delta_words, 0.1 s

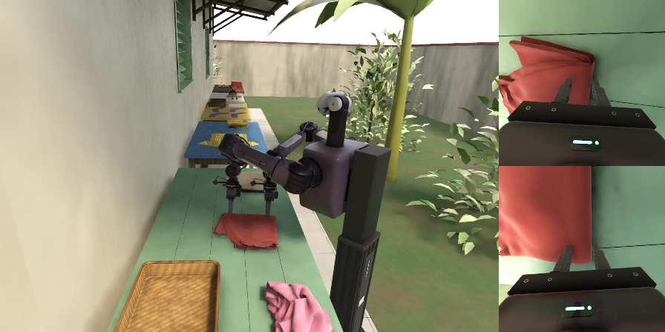R 118 776 1414, -4 98 -21, 3 21 98, 38. L -73 776 1423, -4 98 -21, 3 21 98, 39. Base. Camera 1625, 1 35 94, 100 -3 0

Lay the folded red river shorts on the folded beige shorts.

R down 12 away 1 tipnear 1 L down 11 away 1 tipaway 0 B500500500
